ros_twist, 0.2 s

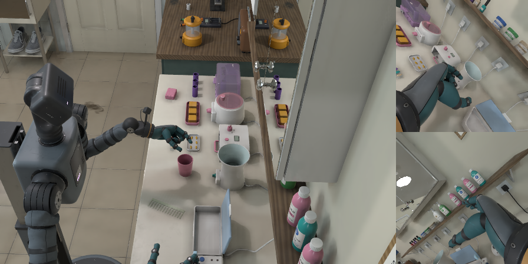R 452 -336 397, 42 91 2, 88 -42 23, 96, tips 15 -12 123, 21 106 124, 4 106 125, -13 107 122, -28 104 102. L 450 253 224, 75 -56 -34, -54 -82 18, 35, tips 15 -12 124, 15 -81 125, 6 -43 74, -10 -41 66, -22 -39 59. Camera 508 -946 1396, 0 74 -68, 100 2 2

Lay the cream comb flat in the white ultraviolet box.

right_twist: {linear: {x: 0.000, y: -0.003, z: -0.001}, angular: {x: 0.00, y: 0.00, z: 0.00}}
right_gripper: {position: 0.096}
right_thumb: {thumb_x: 0.000, thumb_y: 0.000, thumb_z: 0.000}
right_index: {index_x: 0.000, index_y: 0.000, index_z: 0.000}
right_middle: {middle_x: 0.000, middle_y: 0.000, middle_z: 0.000}
right_ring: {ring_x: 0.000, ring_y: 0.000, ring_z: 0.000}
right_little: {little_x: 0.000, little_y: 0.000, little_z: 0.000}
left_twist: {linear: {x: 0.010, y: -0.090, z: -0.101}, angular: {x: 0.33, y: 0.27, z: 0.12}}
left_gripper: {position: 0.037}
left_thumb: {thumb_x: 0.000, thumb_y: 0.000, thumb_z: 0.000}
left_index: {index_x: 0.000, index_y: 0.000, index_z: 0.000}
left_middle: {middle_x: 0.000, middle_y: 0.000, middle_z: 0.000}
left_ring: {ring_x: 0.000, ring_y: 0.000, ring_z: 0.000}
left_little: {little_x: 0.000, little_y: 0.000, little_z: 0.000}
